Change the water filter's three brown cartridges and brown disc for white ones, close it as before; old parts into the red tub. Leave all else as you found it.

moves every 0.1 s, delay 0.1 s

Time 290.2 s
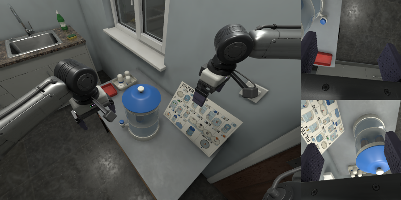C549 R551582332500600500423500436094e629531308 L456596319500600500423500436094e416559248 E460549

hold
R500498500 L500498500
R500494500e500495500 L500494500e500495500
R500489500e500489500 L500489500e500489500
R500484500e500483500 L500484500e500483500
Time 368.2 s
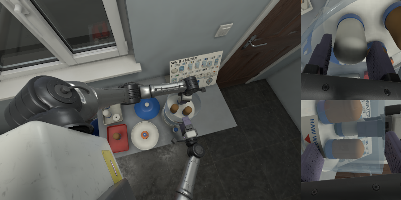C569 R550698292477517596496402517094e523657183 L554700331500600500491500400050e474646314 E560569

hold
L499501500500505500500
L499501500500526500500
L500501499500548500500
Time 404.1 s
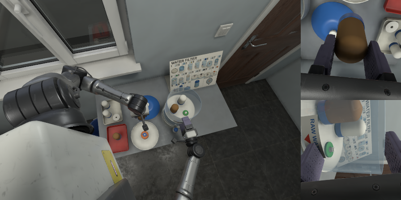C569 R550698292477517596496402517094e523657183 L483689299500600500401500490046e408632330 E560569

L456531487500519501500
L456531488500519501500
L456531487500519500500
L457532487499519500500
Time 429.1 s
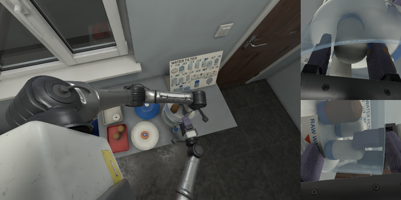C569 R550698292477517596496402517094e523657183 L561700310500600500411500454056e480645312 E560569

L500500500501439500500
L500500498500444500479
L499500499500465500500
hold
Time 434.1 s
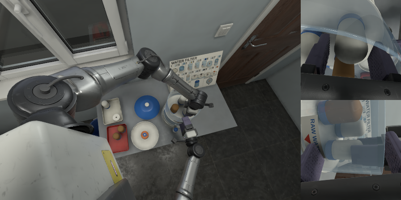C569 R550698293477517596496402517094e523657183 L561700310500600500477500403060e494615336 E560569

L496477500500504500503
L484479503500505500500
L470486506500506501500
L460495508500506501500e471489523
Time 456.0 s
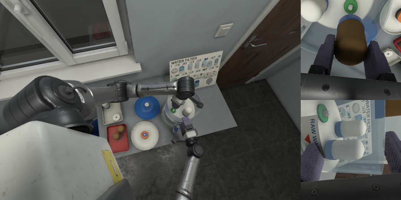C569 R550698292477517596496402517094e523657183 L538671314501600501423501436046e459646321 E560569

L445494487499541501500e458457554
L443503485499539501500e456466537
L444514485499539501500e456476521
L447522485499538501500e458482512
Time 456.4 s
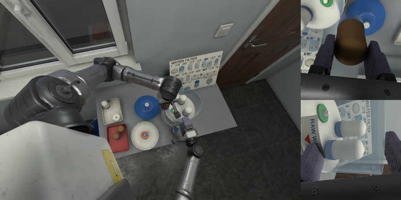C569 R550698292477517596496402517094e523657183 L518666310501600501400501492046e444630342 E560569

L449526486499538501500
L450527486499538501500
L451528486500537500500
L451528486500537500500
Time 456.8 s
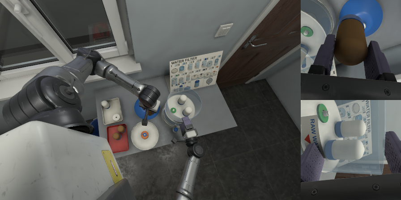C569 R550698292477517596496402517094e523657183 L496677304500600500412500547046e427623347 E560569

L451528486500537500500
L451527486500537500500
L451527486500538501500
L451527487500538501500
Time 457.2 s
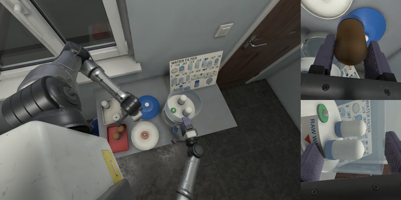C569 R550698292477517596496402517094e523657183 L475689298501600500450500587046e415616347 E560569

L451527487500537500500
L451528486500537500500
L452527486500537501500
L451527486500537501500
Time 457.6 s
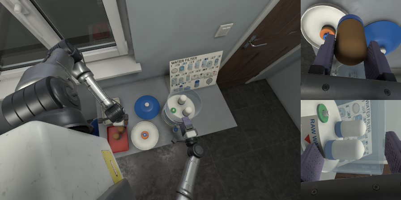C569 R550698292477517596496402517094e523657183 L454701293501600500504500600046e408613346 E560569

L452528487500536500500
L455531487500535500500
L464538489500528501500
L474544492500519501500
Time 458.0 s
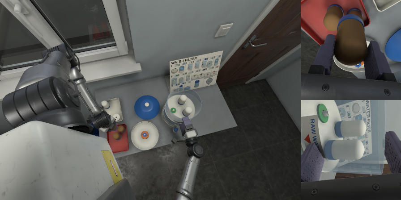C569 R550698292477517596496402517094e523657183 L434714288501600500556499583046e404615343 E560569

L487540496500510500500
L495529499
L500515500
hold
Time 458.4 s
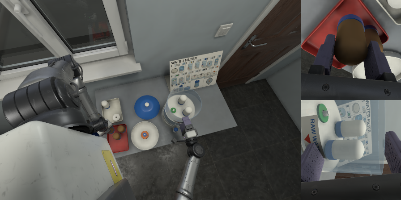C569 R550698292477517596496402517094e523657183 L427730286500600500570499571046e405624337 E560569

hold
hold
hold
L499500500
L499504500e505502501
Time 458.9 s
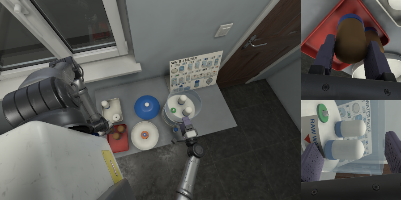C569 R550698292477517596496402517094e523657183 L427731286500600500570500571046e406625336 E560569

L499511500e506506498
L500517500
L499521499
L499522500
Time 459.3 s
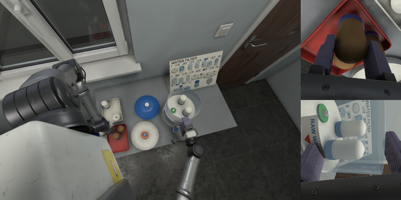C569 R550698292477517596496402517094e523657183 L427737286500600500570500571046e407627335 E560569

L499519499
L499513499500500500512
hold
hold
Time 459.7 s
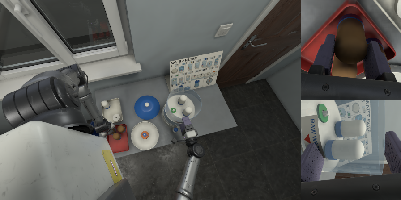C569 R550698292477517596496402517094e523657183 L427743286500600500570500572046e409632331 E560569

hold
hold
hold
L499497500
L499492500
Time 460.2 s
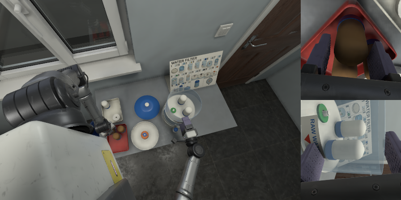C569 R550698292477517596496402517094e523657183 L427744286500600500570500571058e409632331 E560569

L499484500
L499476500
L497475508500500500504
L492479522
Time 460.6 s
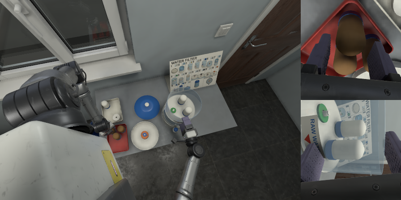C569 R550698292477517596496402517094e523657183 L427737286500600500570500571058e407628334 E560569

L487487536
L485496543
L484501546
L483503547
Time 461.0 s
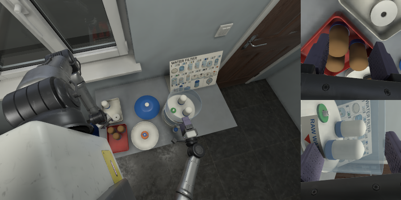C569 R550698292477517596496402517094e523657183 L422732299500600501570499572062e404618341 E560569

L482503547
L483503547
L484502546
L485502544
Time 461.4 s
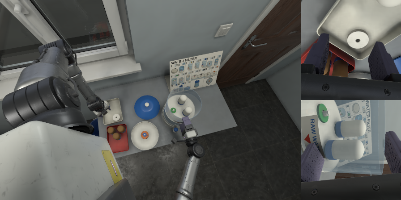C569 R550698292477517596496402517094e523657183 L415733320500600500570500571062e403610346 E560569

L485502539
L489502529
L493501517
L497501507
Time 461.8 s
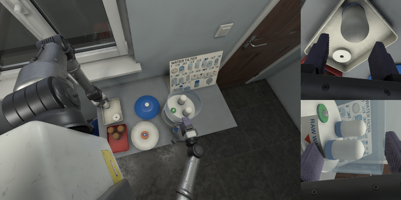C569 R550698292477517596496402517094e523657183 L410734337500600500570500571062e404607348 E560569

hold
hold
hold
L500510497
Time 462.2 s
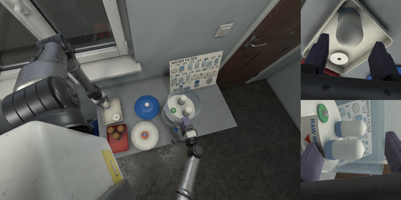C569 R550698292477517596496402517094e523657183 L409734339500600500570499571062e404607348 E560569

L500520496
L500524496
L500521499500500500473
L500513500
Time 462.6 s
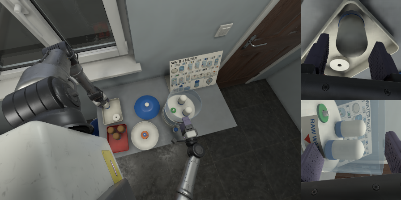C569 R550698292477517596496402517094e523657183 L409742338500600500570500571062e405613345 E560569

hold
hold
L499500499
hold
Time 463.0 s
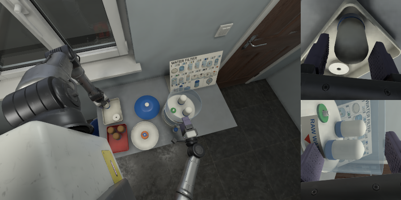C569 R550698292477517596496402517094e523657183 L410744338500600500570499571062e406616344 E560569

hold
hold
hold
hold
L500498500
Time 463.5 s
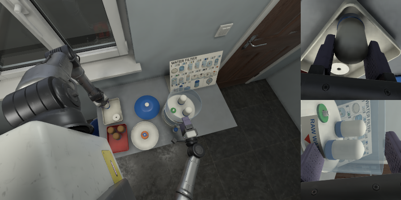C569 R550698292477517596496402517094e523657183 L409744338500600500570499571046e406616343 E560569

L500489500
L499477500
L499463500e496465518
L501451500e495455521
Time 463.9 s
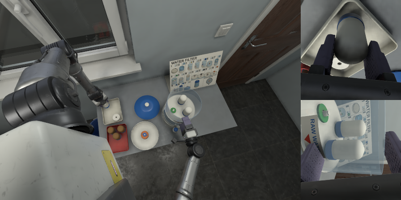C569 R550698292477517596496402517094e523657183 L409737338500600501570499571046e405612346 E560569

L507447499499496500500e493452518
L515450497499490500500
L530459495500483500500
L541468494500478500500
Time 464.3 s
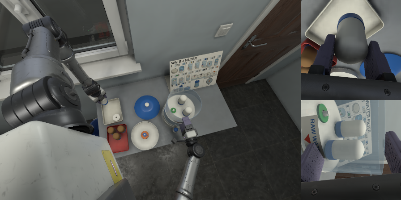C569 R550698292477517596496402517094e523657183 L414715337500600501562500578046e402592353 E560569

L548473493499475500500
L549475494499473500500
L549477493500473500500
L550477493500473500500
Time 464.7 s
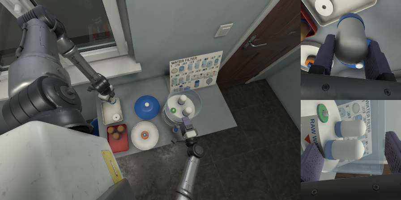C569 R550698292477517596496402517094e523657183 L435704334500600500529500596046e403585356 E560569

L550476493500473499500
L550476494500473499500
L549477493500473500500
L549477493500473500500
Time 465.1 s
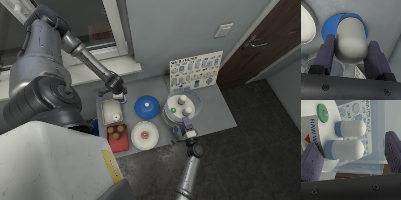C569 R550698292477517596496402517094e523657183 L456693331500600500488500599046e407587357 E560569

L549477493500473500500
L550476494500473500500
L549476494500474500500e525516504
L549476493500474499500e528516504
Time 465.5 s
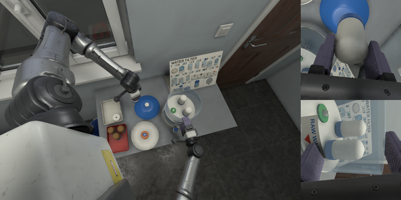C569 R550698292477517596496402517094e523657183 L478683328499600500450499586046e414593358 E560569

L549477494500473499500
L550477493500473500500
L550476493500473500500
L549477493500473500500
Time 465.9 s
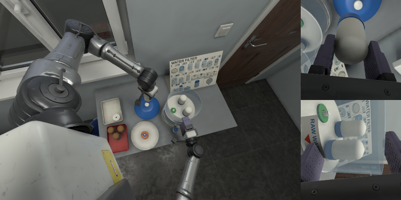C569 R550698292477517596496402517094e523657183 L499673325500600500420500560046e427601359 E560569

L549482492500473500500
L552487488500472500500
L553493484500472499500e550521488
L551499483500472499500
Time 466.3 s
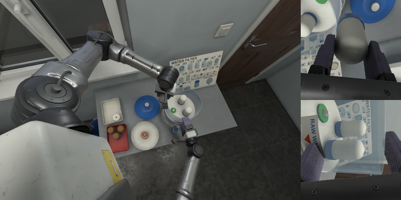C569 R550698292477517596496402517094e523657183 L522666321499600500403500523046e445610357 E560569

L545512485500465500500
L537525487500457500500
L521540492500451500500
L506550497501448499500e500530476
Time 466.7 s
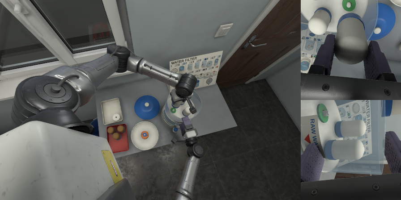C569 R550698292477517596496402517094e523657183 L540672315500600500405499467046e463621348 E560569

L499552500501450499500
L498547500500456499500e490533470
L498536500500470500500e490532469
L497525500500485500500e492524475
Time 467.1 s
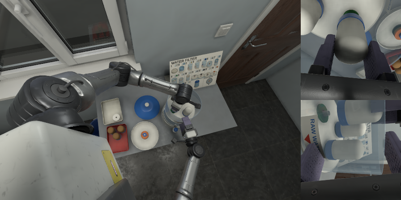C569 R550698292477517596496402517094e523657183 L540693314500600499448499415046e462634336 E560569

L499517501501494500500e495516481
L499514500e497512484
L499509500e497507490
hold
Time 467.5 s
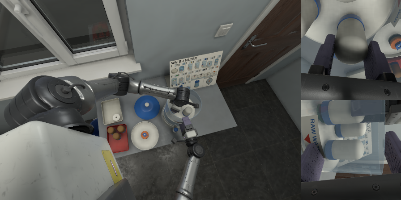C569 R550698292477517596496402517094e523657183 L540700315499600500456500410047e460642327 E560569

hold
hold
L500502498500524499500
L500502498500547499500
L500502498500557500500
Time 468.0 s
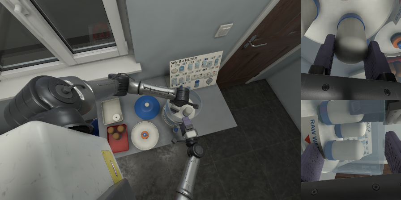C569 R550698292477517596496402517094e523657183 L540700315500600500445500417046e460642327 E560569

L500502498500558500500e507483519
R499505497498500499500 L499502498500558500500
L499502498499558500500
L499502498499558500500
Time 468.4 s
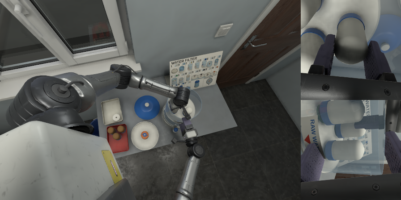C569 R550698292477517596496401517094e523657183 L540700315500600500401500486046e463635334 E560569

L499501498500558500500e508484513
L499501498500558500500
L499501498500558500500
L498501498500557500500
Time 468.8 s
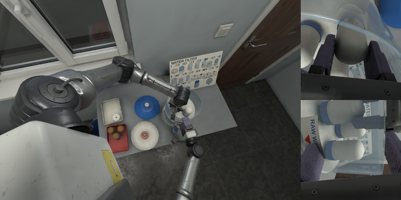C569 R550698292477517596496402517094e523657183 L540700315500600500424500565046e467629340 E560569

L498501498500557500500
L498501499500557500500e510485510
L498501499500557500500
L498501499500557500500
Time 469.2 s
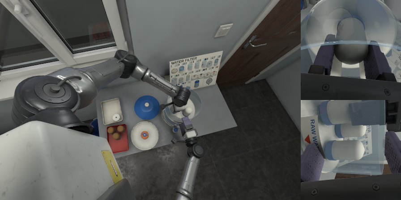C569 R550698292477517596496402517094e523658183 L540700315500600500499500600046e470624343 E560569

L498501499500557501500
L498501499500557501500
L498500499500556500500
L498500500500557500500e511486505
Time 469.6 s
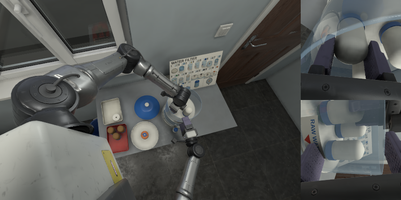C569 R550698292477517596496402517094e523657183 L540700314500600500575500567046e474618346 E560569

L499500500500557500500
L499500500500557500500
L499500500501557500500
L499500500501557500500
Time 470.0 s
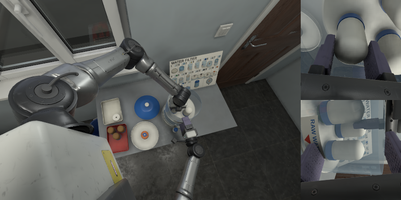C569 R550698292477518596496402517094e523657183 L540700314500600500599500489046e478613348 E560569

L499500500500557500500e512487502
L500500500500557500500
L500500500500557500500
L500500499500557500500
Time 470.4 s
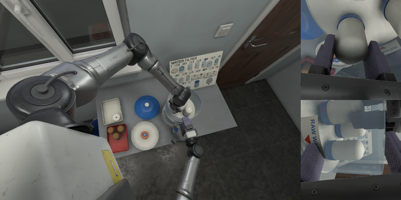C569 R550698292477518596496402517094e523657183 L540700314500600500557500418046e482608349 E560569

L500500499500557500500
L500500499500557500500e512487500
L500500499500553500500
L500500499500534500500
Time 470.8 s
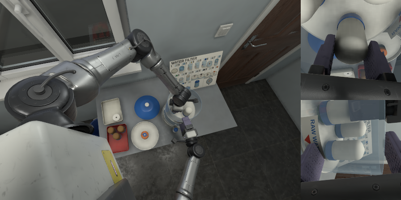C569 R550698292477517596496402517094e523657183 L540700315500600500477500403046e486603349 E560569

hold
L500500499500502500500
hold
hold
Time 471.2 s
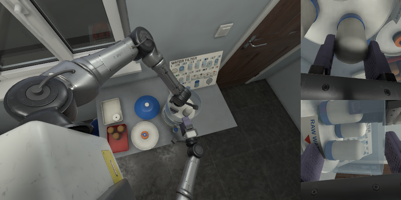C569 R550698292477517596496402517094e523657183 L540700315500600500449500414046e488601349 E560569

L500500499500500500510
hold
hold
hold
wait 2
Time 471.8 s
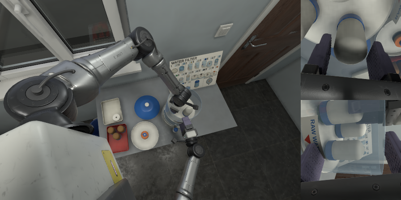C569 R550698292477517596496402517094e523657183 L540700314500600500449500414056e488601349 E560569

L499500499500496500500
L499500499500475500500
L499501500500452500500
L499501500500442500500
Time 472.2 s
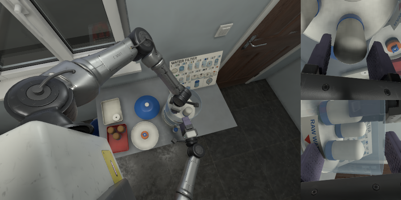C569 R550698292477517596496402517094e523657183 L540700314500600500471500404056e487602349 E560569

L499501500500440500500e490510500
L499501499500440500500
L500501499500439500500
L499500499500439500500
